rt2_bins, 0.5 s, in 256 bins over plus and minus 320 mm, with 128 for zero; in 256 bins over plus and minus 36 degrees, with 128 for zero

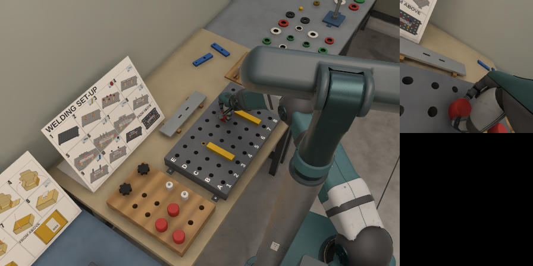R 533 524 893, 2 1 -100, 68 73 2, 21, tips 16 21 124, 16 70 125, 6 44 63. Base. Camera -366 183 2050, 53 27 -80, 45 -89 0

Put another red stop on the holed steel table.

0 128 128 128 128 128 128 173 127 114 131 126 142 132 128 128 129 128 128 128
